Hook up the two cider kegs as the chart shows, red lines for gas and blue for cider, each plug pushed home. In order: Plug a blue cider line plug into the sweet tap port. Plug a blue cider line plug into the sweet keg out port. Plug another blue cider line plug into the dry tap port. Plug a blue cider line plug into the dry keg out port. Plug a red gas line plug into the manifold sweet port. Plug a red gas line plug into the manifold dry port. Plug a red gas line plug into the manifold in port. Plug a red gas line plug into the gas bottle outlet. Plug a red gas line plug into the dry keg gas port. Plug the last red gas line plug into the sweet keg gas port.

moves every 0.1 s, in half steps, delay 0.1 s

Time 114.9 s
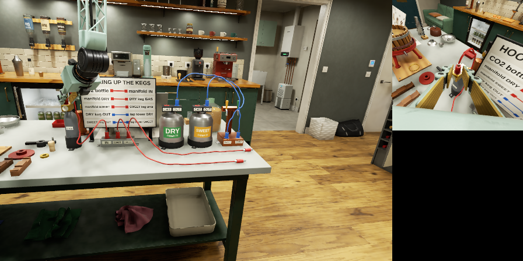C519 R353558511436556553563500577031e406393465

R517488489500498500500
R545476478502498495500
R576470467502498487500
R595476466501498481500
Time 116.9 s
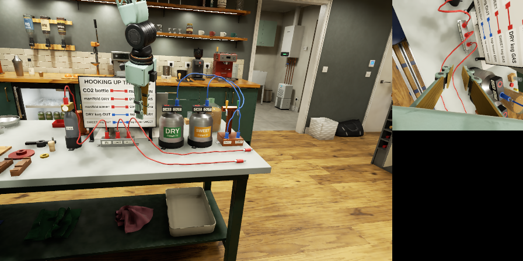C519 R448567497495595532520470593031e415380438

R609526495486490462500
R609526495486490462500
R608524497489490463500
R607526496489492463500
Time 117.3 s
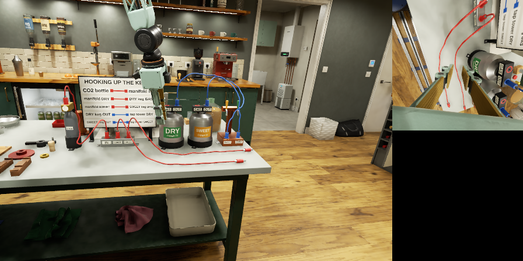C519 R471572496515596525505474596031e420385442

R610526496490492465500
R610524496490492465500
R609526495491492466500
R608526497491492466500
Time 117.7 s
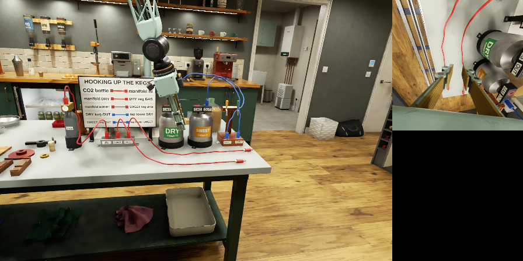C519 R493577494533592520494481598031e427394445

R607530496491492466500
R607532496492494468500
R605534497494494469500
R605538497495494471500
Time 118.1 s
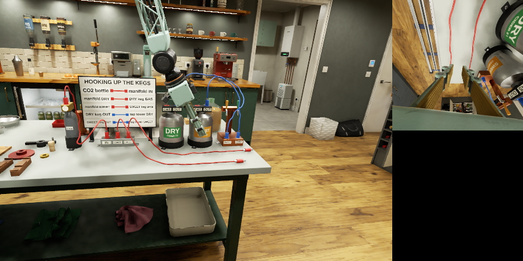C519 R515583493549585517485489598031e436405448

R603542496495494471500
R598550496496494472500
R589558496495494475500
R570568498497494479500
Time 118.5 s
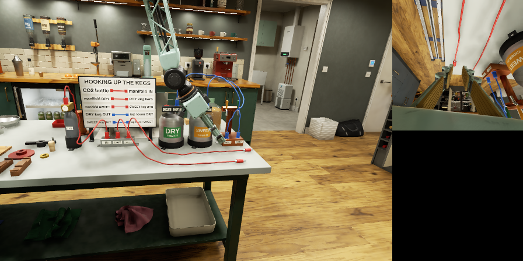C519 R536592492562577517479496598031e447421450

R547570502498496483500
R520550503
R505522502499498494500
hold
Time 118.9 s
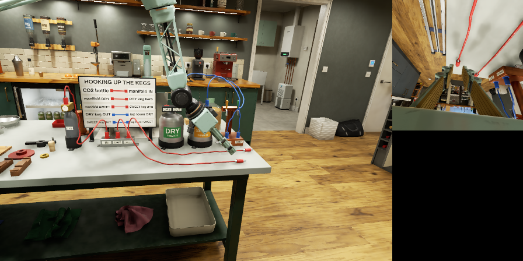C519 R545604492568572517476499597031e452433453

R498500501
hold
hold
hold
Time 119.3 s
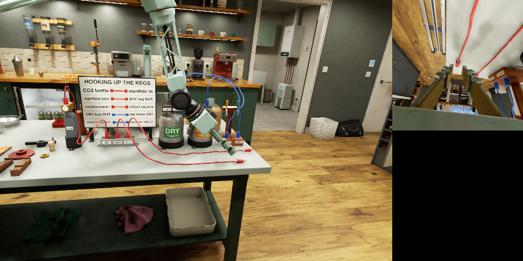C519 R544603492568571517476500597031e452433453

R525530509500504500500
R550556516500506500500
R557564517
R543542511
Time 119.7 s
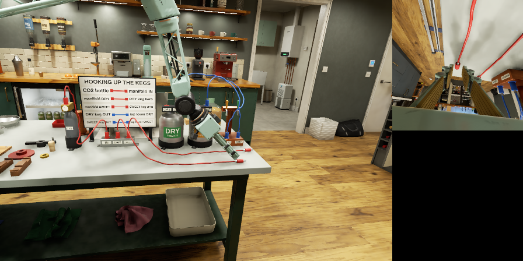C519 R552613494568572515478500598031e456443455

R526522506
R516520505
R510506501
R503502501
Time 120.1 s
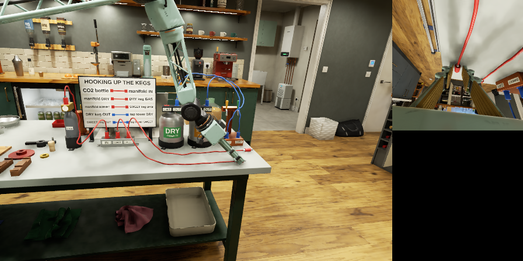C519 R556616495569571515478500598031e458448455

R500502500502500499500
R500500500502500499469
hold
R500500500
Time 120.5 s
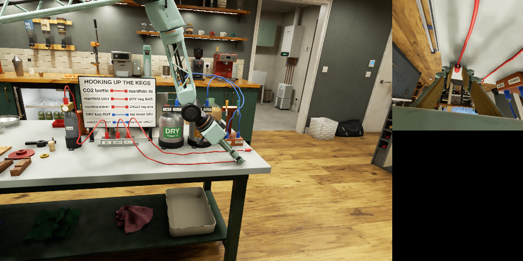C519 R556616495569571516478499598031e459448455

hold
hold
hold
hold
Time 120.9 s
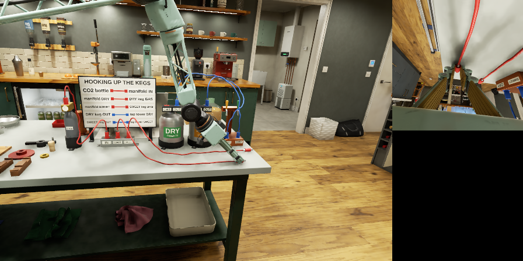C519 R556616495569571516478499598017e459448455

hold
R499490498
R497474499
R487440505506506506500
R475414512511514512500
R457408517518518520500
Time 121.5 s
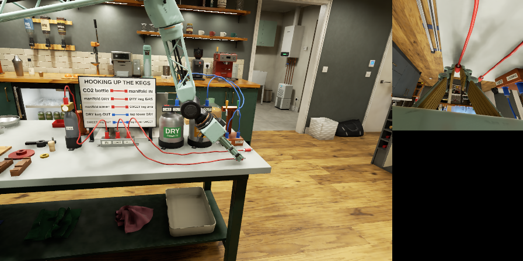C519 R555608496568571516481496598017e455438453

R446420523520522523500
R441434526521522525500
R439440527521522525500
R441446526523522526500
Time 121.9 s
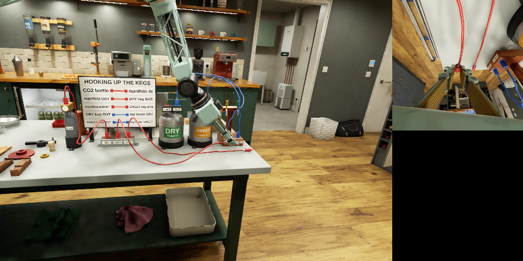C519 R544592500560578518497480598017e446421452

R441450526524522528500
R441454526524520528500
R441456526522520527500
R443458525522520527500
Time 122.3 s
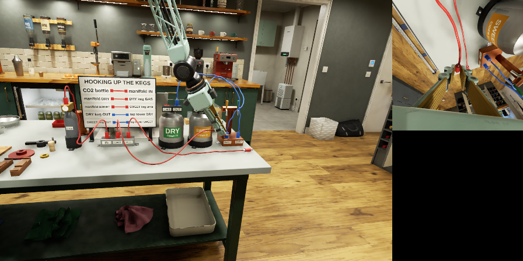C519 R532582505550584522517465592017e439410449

R443460525523520529500
R444460522523520529500
R445460524523520529500
R444462522523520529500
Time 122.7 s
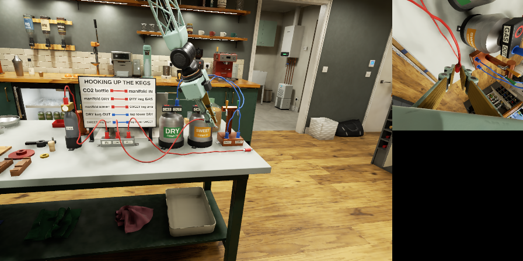C519 R520574510539588529538456582017e434401446

R447462524523520529500
R441466521521520530500
R445464524522518531500
R445464524522518531500
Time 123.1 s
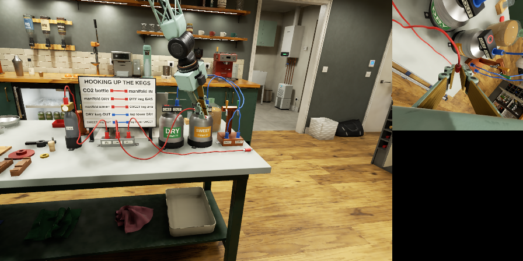C519 R509566515528589537557454568017e430394442

R445464524522518531500
R444462526521518530500
R441462526522518531500
R441464526522518531500
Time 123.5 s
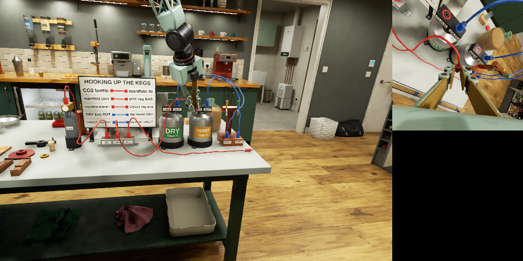C519 R498559520517587546575458552017e427389439

R442462527522516531500
R439464529520516532500
R437466530519516535500
R433466532519514535500
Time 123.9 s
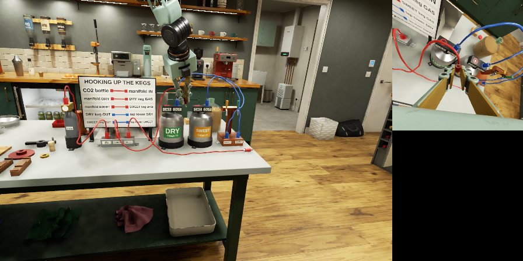C519 R486552525506583556588469536017e424386436

R431470536519512535500
R429482541519512535500
R433498548518512536500
R450522546513508532500
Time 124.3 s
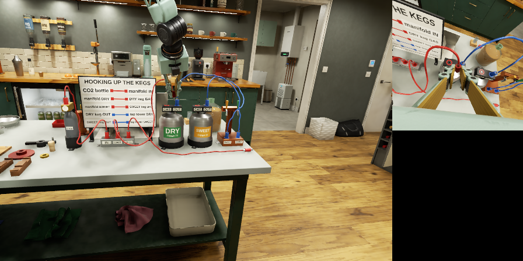C519 R472547532495576565597487523017e423386438

R471540539509506525500
R487534523508504514500
R496514509506502506500
R500500500
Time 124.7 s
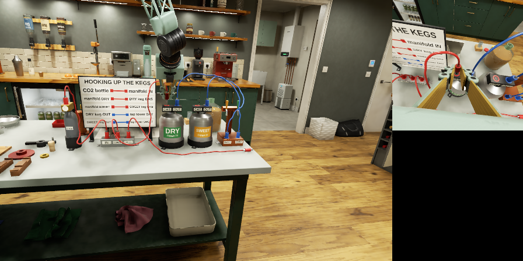C519 R466553539487571569598500518017e428392442

hold
hold
hold
hold
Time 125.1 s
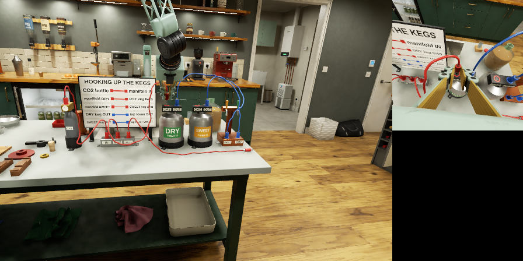C519 R466553539487571569598500518017e428392442

hold
hold
hold
hold
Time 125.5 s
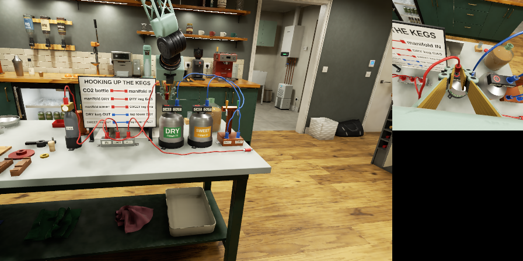C519 R466553539487571569598500518017e428392442

hold
hold
hold
hold
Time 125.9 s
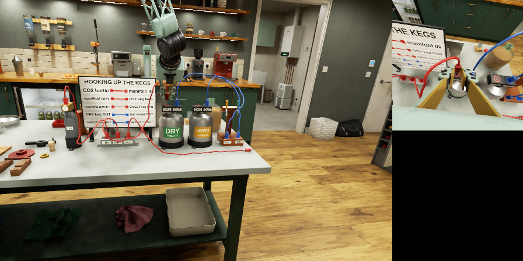C519 R466553539487571569598500518017e428392442

hold
R500510500503500501500
R500520500
R501522502
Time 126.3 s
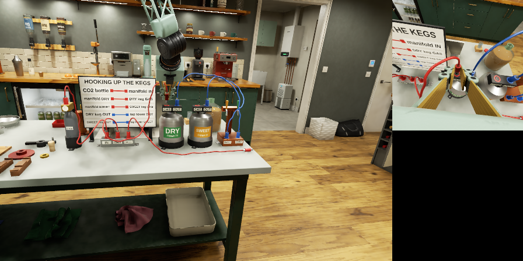C519 R466555539487570570598500518017e429394443

R500518500
R501514497
R500512500
R500506500
